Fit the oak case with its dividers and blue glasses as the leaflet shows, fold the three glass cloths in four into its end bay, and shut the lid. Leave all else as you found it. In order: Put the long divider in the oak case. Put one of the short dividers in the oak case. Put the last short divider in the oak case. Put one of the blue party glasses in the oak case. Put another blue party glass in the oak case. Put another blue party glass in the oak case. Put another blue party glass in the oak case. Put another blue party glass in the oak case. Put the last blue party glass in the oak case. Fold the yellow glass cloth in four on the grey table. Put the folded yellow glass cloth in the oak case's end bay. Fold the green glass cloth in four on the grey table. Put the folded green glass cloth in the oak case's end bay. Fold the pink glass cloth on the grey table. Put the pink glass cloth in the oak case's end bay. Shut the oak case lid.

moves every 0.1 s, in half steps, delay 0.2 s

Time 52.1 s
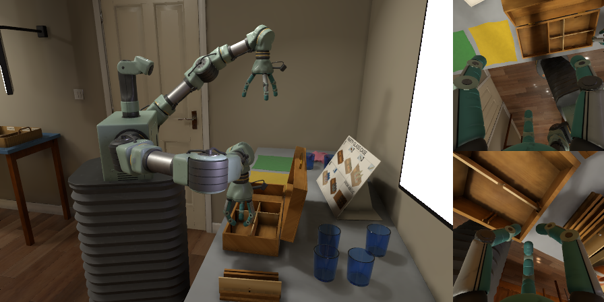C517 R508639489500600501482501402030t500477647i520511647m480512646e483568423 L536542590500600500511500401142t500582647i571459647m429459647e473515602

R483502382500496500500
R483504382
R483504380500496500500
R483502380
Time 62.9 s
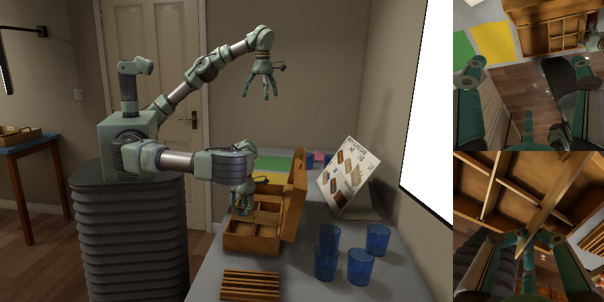C517 R511642512496600501477500403000t500491646i505504645m495504646e498572443 L536542590500600500511500401142t500582647i571459647m429459647e473515602

R494504502498500494500
R494504502498500494500
R494504502498500494500
R494504502498500494500
R494504502500500494500
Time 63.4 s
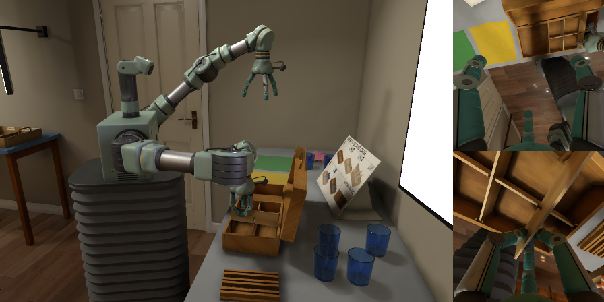C517 R511643512499600500477500403000t500491646i505504645m495504646e498572444 L536542590500600500511500401142t500582647i571459647m429459647e473515602

R494504502500500494500
R496502501498500494500
R496500501499500496500
hold
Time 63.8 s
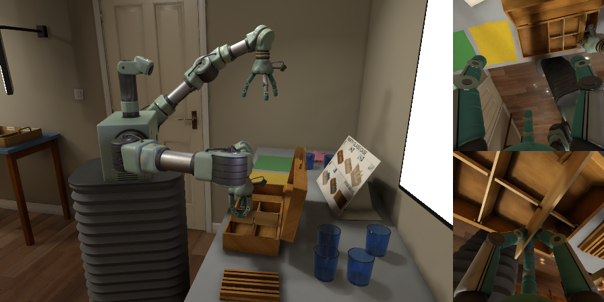C517 R510644512502600500477501403000t500491646i505504645m495504646e498572444 L536542590500600500511500401142t500582647i571459647m429459647e473515602

hold
hold
R498500501
R498502501
R498504501
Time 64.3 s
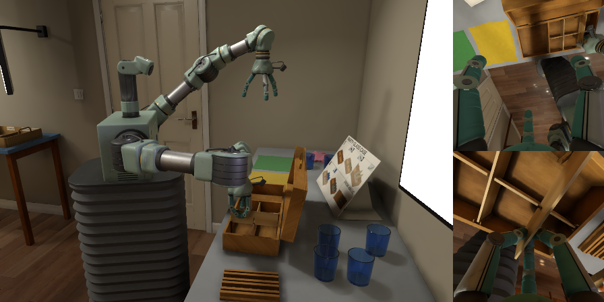C517 R510644512503600500477501403000t500491646i505504645m495504646e498572444 L536542590500600500511500401142t500582647i571459647m429459647e473515602

R498506501
R499508502
R499508502
R499508502
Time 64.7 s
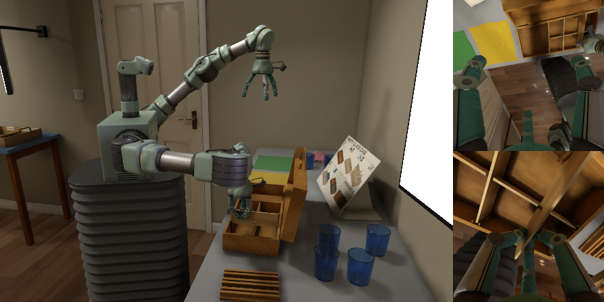C517 R510645512503600500477500403000t500491646i505504645m495504646e498573444 L536542590500600500511500401142t500582647i571459647m429459647e473515602

R496508501
R496510501
R496510501
R498510501
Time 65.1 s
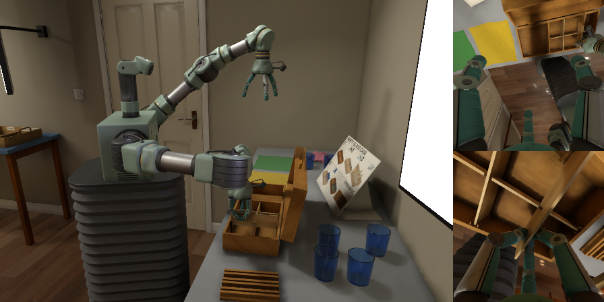C517 R510647512503600500477501403000t500491646i505504645m495504646e498574444 L536542590500600500511500401142t500582647i571459647m429459647e473515602

R498508501
R498508501
R498510501
R498510501
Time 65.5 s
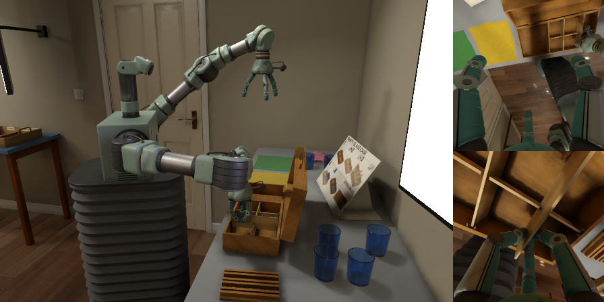C517 R510649512503600500477501403000t500491646i505504645m495504646e498575444 L536542590500600500511500401142t500582647i571459647m429459647e473515602

R498512501
R498512501
R496512501
R496512501
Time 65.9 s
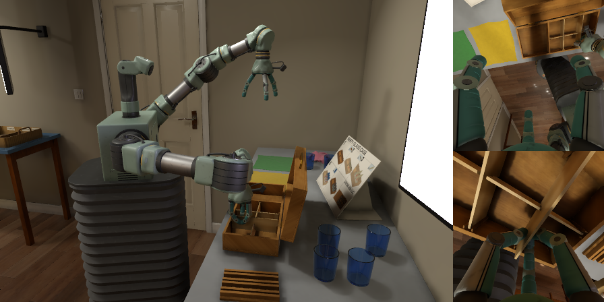C517 R510651512503600500477500403000t500491646i505504645m495504646e498577444 L536542590500600500511500401142t500582647i571459647m429459647e473515602

R496512501
R498512501
R498512501
R498510501
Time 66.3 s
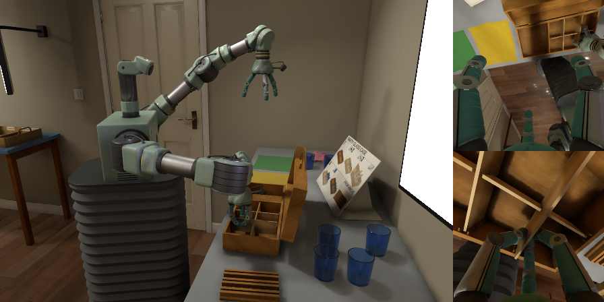C517 R510654512503600500477501403000t500491646i505504645m495504646e498578444 L536542590500600500511500401142t500582647i571459647m429459647e473515602

R499508502
R499506502
R499504502
R498504501
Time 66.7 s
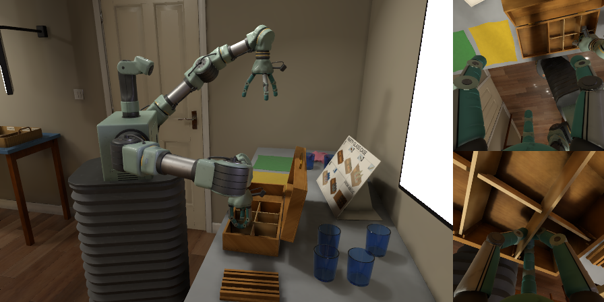C517 R510656512503600500477500403000t500491646i505504645m495504646e498580445 L536542590500600500511500401142t500582647i571459647m429459647e473515602

R498504501
R496504501
R496504501
R496504501
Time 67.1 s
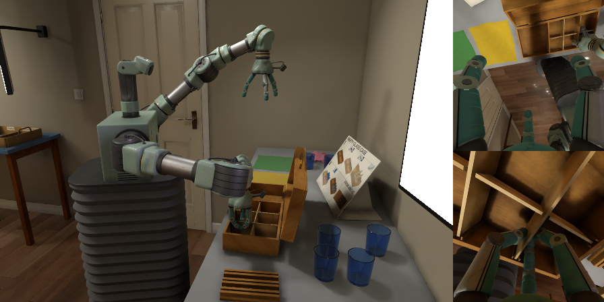C517 R510657512503600500477500403000t500491646i505504645m495504646e498580445 L536542590500600500511500401142t500582647i571459647m429459647e473515602

hold
R498502501
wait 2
Rt500521487i476485480m524485480
Rt500507496i491494494m509494494
Rt500499500i501500500m499500500
Rt500498500i502501500m498501500
Rt500497500i503501500m498501500
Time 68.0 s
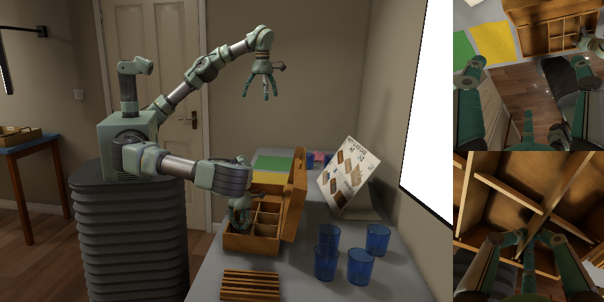C517 R510657512503600500477501403001t500490646i505505646m494505646e498581445 L535542590500600500511500401142t500582647i571459647m429459647e473515602

Rt500496500i503501500m497501500
Rt500487500i512506500m487506500
Rt500490500i513506500m485506500
R496496501i510504500m489505500
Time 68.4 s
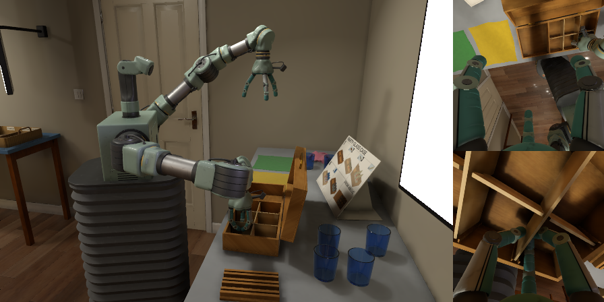C517 R510658512503600500477501403008t500486646i509507646m491507646e498581445 L536542590500600500511500401142t500582647i571459647m429459647e473515602

Ri504501501m489504502
Ri503500501m488504502
Rm486504503
Ri503500501m485504503
Ri504500501m484505504
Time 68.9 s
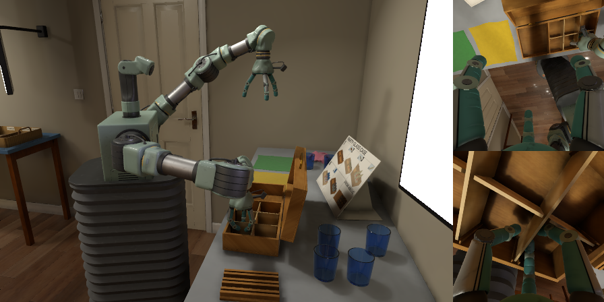C517 R511657512503600500478501403025t500477646i518511646m486510644e498581445 L536542590500600500511500401142t500582647i571459647m429459647e473515602

Rm483505504
Ri505500501m482505504
Rm481505504
Ri506500502m480505504
Ri507500502m480505504
Rm479505503
Ri508500501m479504503
Rm479504502 L489504505
R490498501i509500501m479504502 L484510509
R490494501i510501502m478504502 L472522518
R488490501i511501502 L459536530
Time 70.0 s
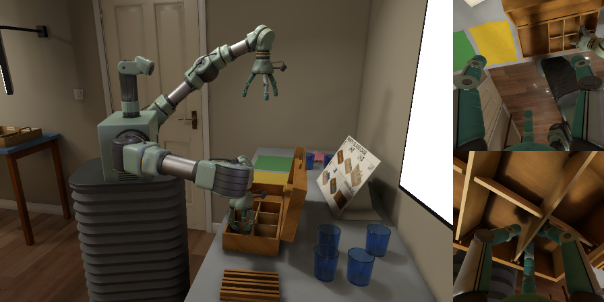C517 R511657512503600500477501403027t500477646i517511646m483511646e498581445 L536542590500600500511500401142t500582647i571459647m429459647e473514602

R488484501i512501503m477504503 L445550540
R488478501i513501502 L433562550
R490474501500500500500i513501502 L428570556
R490470501 L425574559
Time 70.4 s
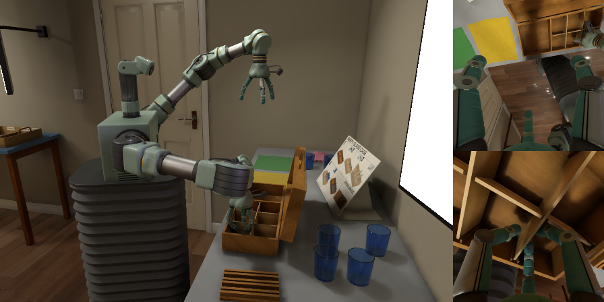C517 R511656512503600500478501403029t500477646i517511646m480512647e498580445 L532547593500600501511501401142t500582647i571459647m429459647e468513616

R490468501m484502501 L425576559
R489468499499502502500i504501501m487501501 L423576559
R489466499i495500500m491500501 L423576559
R493468498i492500499m496499500 L423576559
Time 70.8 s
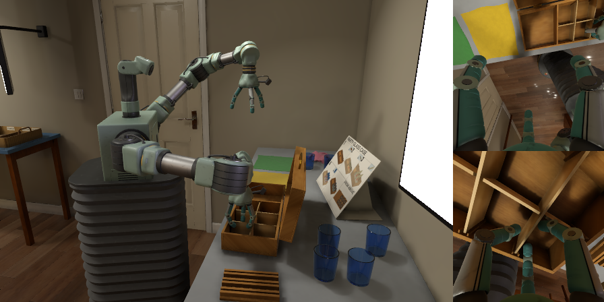C517 R510652512502600500478501402042t500477646i529512648m470514648e498577444 L520560603500600500511500401142t500582647i571459647m429459647e459519641

R496468499i492500499m500498500 L425576557
R498468499501500502500m504497499 L426578556
R498468499m512499498 L426578556
R496468499501500502500m513499498 L425578559
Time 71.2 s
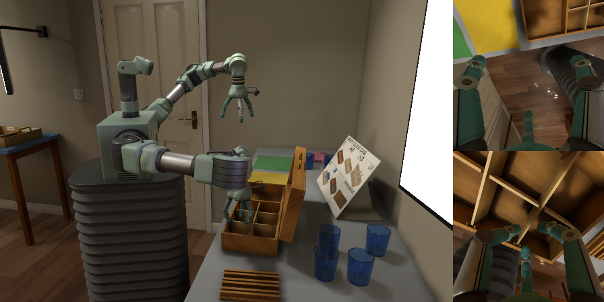C517 R509648512502600500477500403041t500477646i522512647m465513649e498575444 L509571612500600500511500401142t500582647i571459647m429459647e453525653

R496472499m510500499 L428572556
R496476499 L433566550
R498480499m503500500 L447552540
R498486499 L461538530
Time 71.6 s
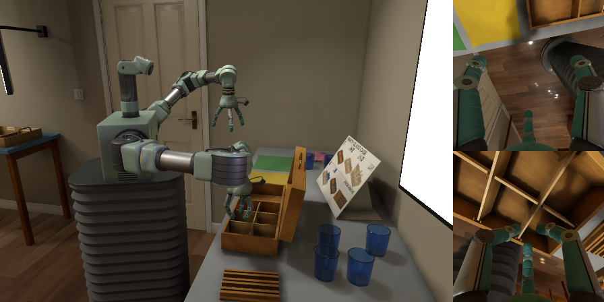C517 R509643512501600500477500403032t500477646i520512647m478512647e498571443 L497585622500600500511500401142t500582647i571459647m429459647e442537668

L474524518
hold
hold
hold
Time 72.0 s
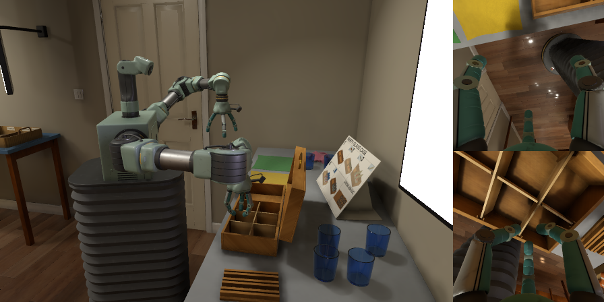C517 R509641512501600500477500403031t500477646i520512647m480512647e498571443 L491592627500600500511500401142t500582647i571459647m429459647e437541672

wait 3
R497498497 L497496497
L495494497
hold
R499498496
hold
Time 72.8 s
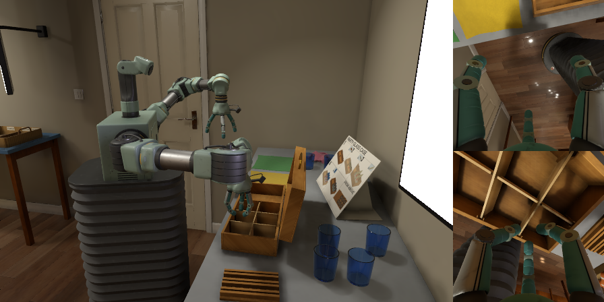C517 R509641512501600500477500403031t500477646i520512647m480512647e498571443 L490592627500600500511500401142t500582647i571459647m429459647e437541672

hold
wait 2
R498490499e501490504 L498488499e505490496
R498476499e501476504 L498474499e505476496
R498456499e501458504 L498454499e505456496
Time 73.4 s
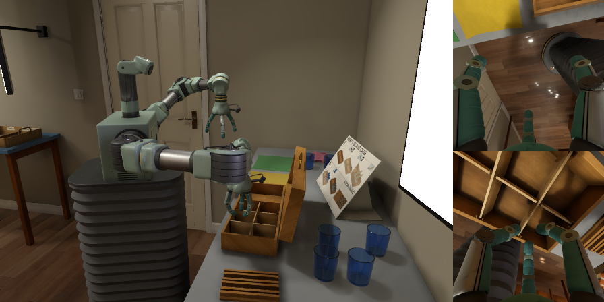C517 R509641512501600500477500403031t500477646i520512647m480512647e497571443 L490592627500600500511500401142t500582647i571459647m429459647e437541672

R498438499e501444504 L497438497e505442496
R498428499e501434502 L497428497e505434496
R498426499e501432502 L497426497e505432496
R498430499e501436502 L499430498e505434496
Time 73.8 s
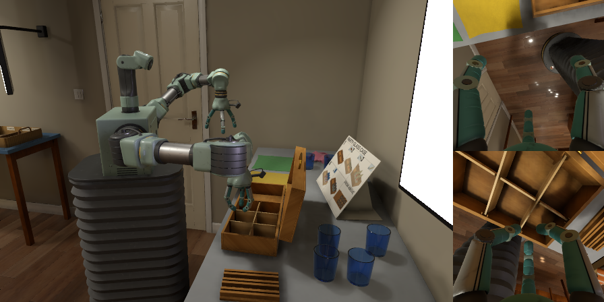C517 R509634512501600500477500403031t500477646i520512647m480512647e497565443 L490585627500600500511500401142t500582647i571459647m429459647e437536672

R498438499e501440504 L499436498e505438496
R498442499e501446504 L499442498e506444498
R498446499e501448504 L498446499e506446498
R498454499e503454503 L498454499e506450500
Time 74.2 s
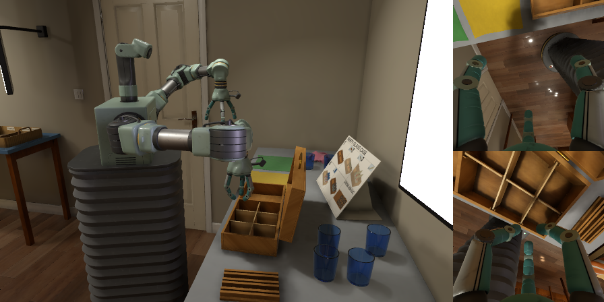C517 R509623512501600500477500403031t500477646i520512647m480512647e497555443 L490574627500600500511500401142t500582647i571459647m429459647e437526672

Re503468503 Le504464501
hold
hold
L498496499
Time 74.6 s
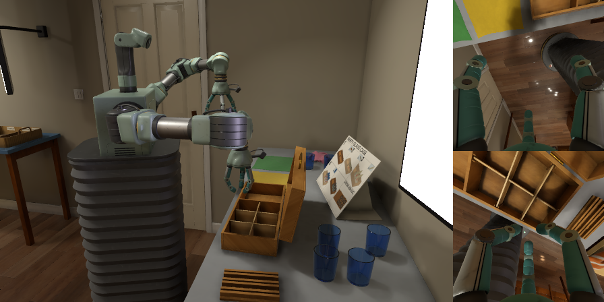C517 R509617512501600500477500403031t500477646i520512647m480512647e497547443 L490568627500600500511500401142t500582647i571459647m429459647e437517672

R499496498500500500500
R498494499
hold
B500498503
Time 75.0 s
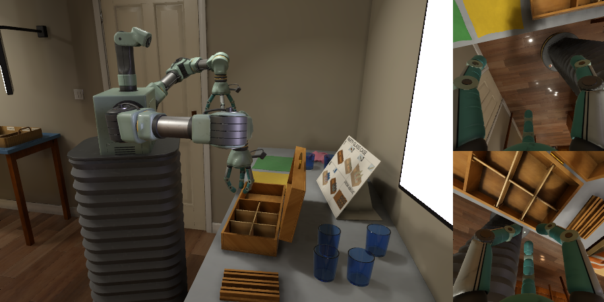C517 R509617512501600500477500403031t500477646i520512647m480512647e498546443 L490568627500600500511500401142t500582647i571459647m429459647e437517672

B499492513
B499482529
B499472546
B499463559
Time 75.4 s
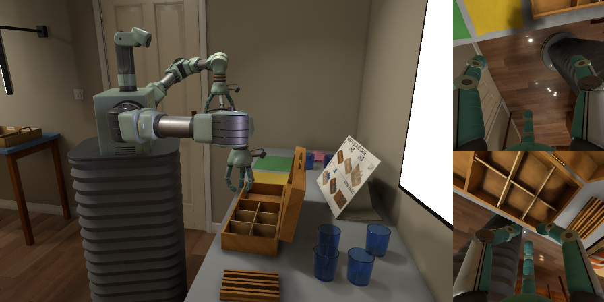C517 R509617513500600499479499402031t500477646i520512647m480512647e499546443 L488568628500600500513500401142t500582647i571459647m429459647e435517672

B499457568
B499453574
R499498498 B499453576
B499455573
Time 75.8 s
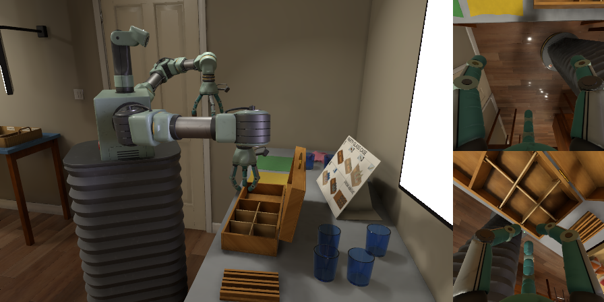C517 R515617516501600500499500400031t500477646i520512647m480512647e518546447 L472567625500600500532500405142t500582647i571459647m429459647e410516657

B499459566
B499466555
B499475541
B499486524
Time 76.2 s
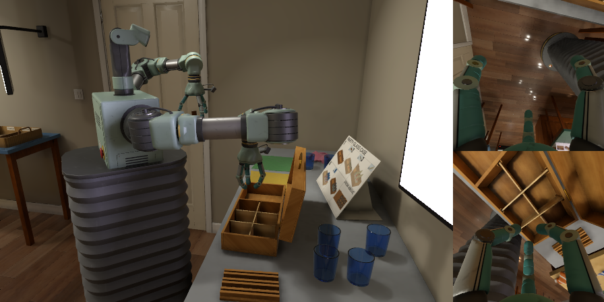C517 R519617521500600500516500401031t500477646i520512647m480512647e532546453 L458568621500600500548500412142t500582647i571459647m429459647e393517644

hold
hold
hold
hold
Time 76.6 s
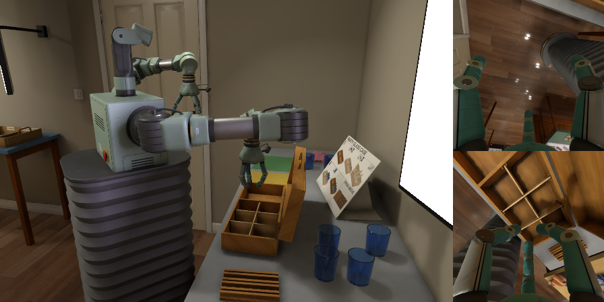C517 R520617523500600500521500402031t500477646i520512647m480512647e539546457 L453568619500600500553500415142t500582647i571459647m429459647e385517636

hold
hold
hold
hold
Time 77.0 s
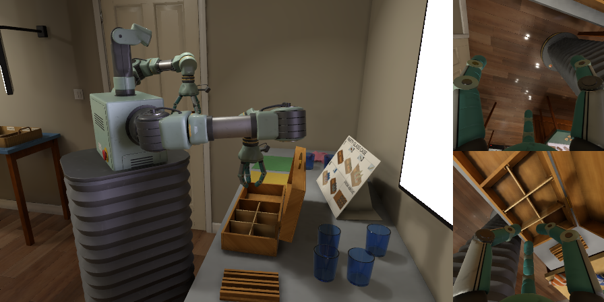C517 R520617523501600500521500402031t500477646i520512647m480512647e539546456 L453568619500600500553500415142t500582647i571459647m429459647e385517637

hold
hold
R496498493500504500500t500492501i506503500m493504500
R496498485500508500500t500484501i514508500m486508500
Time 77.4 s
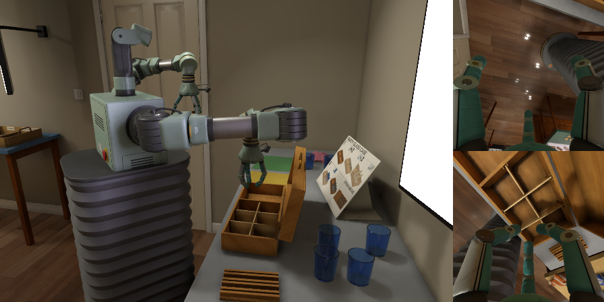C517 R520617523501600500521500402031t500477646i520512647m480512647e539546456 L453568619500600500553500415142t500582647i571459647m429459647e385517637

R493498469500518500500t500477500i520512500m479512500
R490498457500526500500t500474500i524513500m476513500
R486498444500536500500i517510499
R483498434500544500500
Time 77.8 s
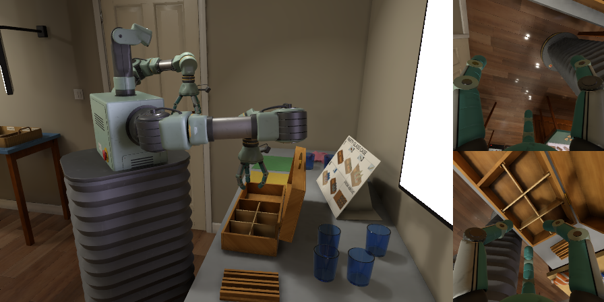C517 R519617520501600500514500401074t500454647i538522647m461522647e539546453 L453568619500600500553500415142t500582647i571459647m429459647e385517637

R482498428500548500500
R481498426500550500500
R483498426500548500500
R483498426501548502500
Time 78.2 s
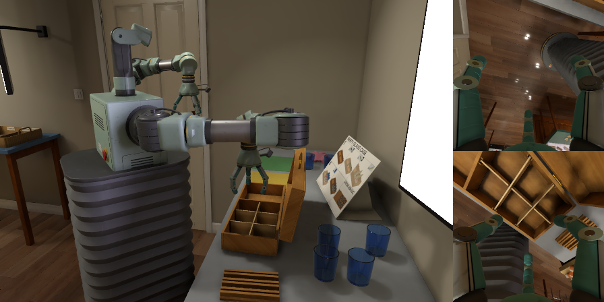C517 R516617509501600500490500401096t500444647i548528646m452528647e537548443 L453568619500600500553500415142t500582647i571459647m429459647e385517637

R487498425501548502500
R491498426500550500500
R498498428500550500500
R505500428500550500500
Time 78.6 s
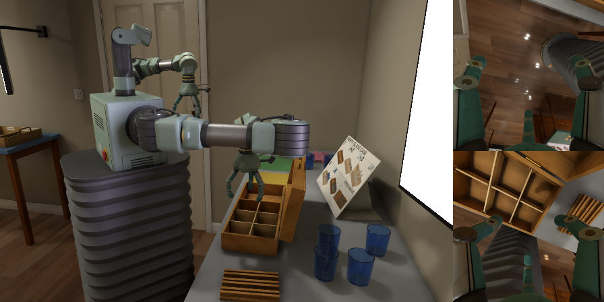C517 R514617498500600500464500407096t500444647i548528646m451528647e534550431 L453568619500600500553500415142t500582647i571459647m429459647e385517637

R509500429500550500500
R511500428500548500500
R513500428500548500500
R513500428500548500500
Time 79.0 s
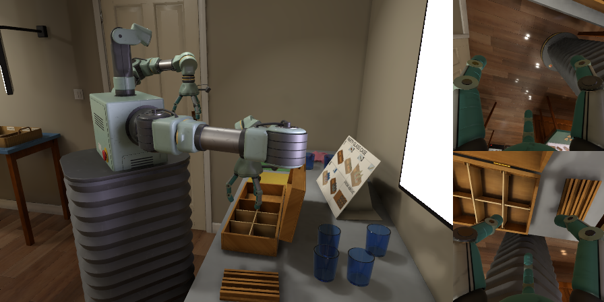C517 R515617488500600500443500418096t500444647i548528646m451528647e530551421 L453568619500600500553500415142t500582647i571459647m429459647e385517637

R513502428500550500500
R513500430498550501500
R513500430498550501500
R516500431498548501500
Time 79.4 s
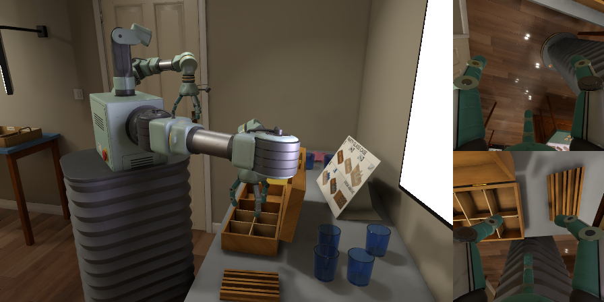C517 R518617476500600501421500439096t500444647i548528646m451528647e521552405 L453568619500600500553500415142t500582647i571459647m429459647e385517637

R519502436500548500500
R523502442500548500500
R530502450499550498500
R535502455499550498500
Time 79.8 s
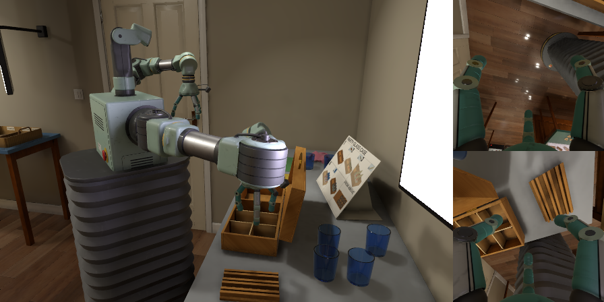C517 R520618466500600500409500459096t500444647i548528646m451528647e515553398 L453568619500600500553500415142t500582647i571459647m429459647e385517637

R539502460499550498500
R539502462500550500500
R539502462500548500500
R539502462500548500500
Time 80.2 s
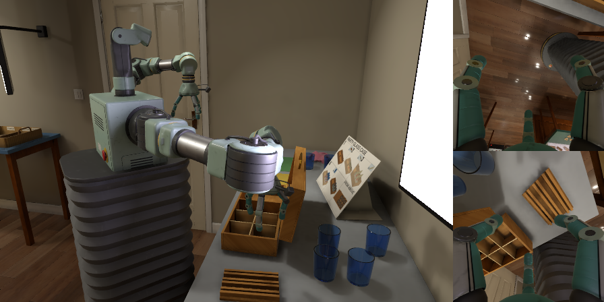C517 R526619459500600500401500485096t500444647i548528646m451528647e509552392 L453568619500600500553500415142t500582647i571459647m429459647e385517637

R539502462500548500500
R539502462500550500500
R541502461500550500500
R542502463499550498500
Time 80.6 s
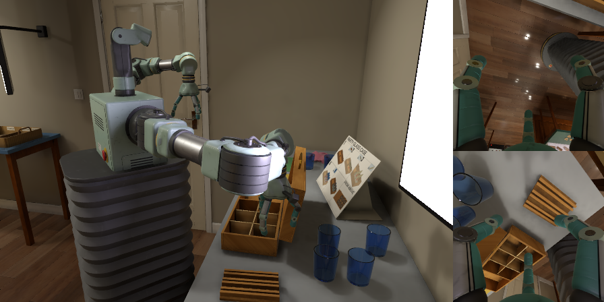C517 R533619453500600500401500515096t500444647i548528646m451528647e505552388 L453568619500600500553500415142t500582647i571459647m429459647e385517637

R543504467499548498500
R544506473499548498500
R549508484500548500500
R554510493500550500500
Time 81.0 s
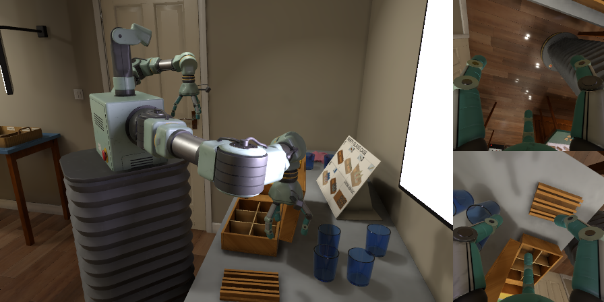C517 R539620448500600500407500537096t500444647i548528646m451528647e503552387 L453567619500600500553500415142t500582647i571459647m429459647e385517637

R559512502500550500500
R560514506500550500500
R561516510500550500500
R562516512499548498500e542504538
